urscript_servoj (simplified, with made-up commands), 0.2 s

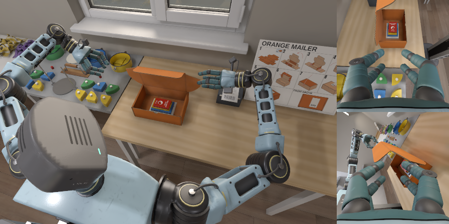R joints 65 51 -47 73 -46 77 -100, 570 -185 240, 11 94 -32, 50 -33 -80, 35, tips 19 -25 131, 19 25 131, -19 26 131, -19 -25 131. L joints 115 54 -113 63 -32 88 -172, 548 281 240, 1 -71 -71, -100 -1 0, 35, tips 18 25 131, 19 -25 131, -19 -26 131, -19 26 131. Torso joints 612. Base. Camera -9 -245 821, 54 22 -81, 28 -96 -7
right: servoj([1.1348, 0.8841, -0.8275, 1.2712, -0.8046, 1.3516, -1.7513])
right: rq_move(176)
right: set_thumb([0.019, -0.025, 0.131])
right: set_index([0.019, 0.025, 0.131])
right: set_middle([-0.019, 0.026, 0.131])
right: set_ring([-0.019, -0.025, 0.131])
left: servoj([2.0044, 0.9425, -1.9660, 1.0932, -0.5560, 1.5441, -3.0055])
left: rq_move(176)
left: set_thumb([0.018, 0.025, 0.131])
left: set_index([0.019, -0.025, 0.131])
left: set_middle([-0.019, -0.026, 0.131])
left: set_ring([-0.019, 0.026, 0.131])
set_torso([0.612])
set_base([0.000, 0.000, 0.0000])

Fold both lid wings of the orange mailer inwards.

right: servoj([1.2870, 0.7584, -0.8702, 1.0617, -0.9824, 1.5577, -2.1906])
right: rq_move(175)
right: set_thumb([0.019, -0.026, 0.131])
right: set_ring([-0.019, -0.026, 0.131])
left: servoj([1.9436, 0.8932, -1.9023, 1.0541, -0.5802, 1.5071, -3.0202])
left: rq_move(175)
set_base([0.000, 0.000, -0.0003])
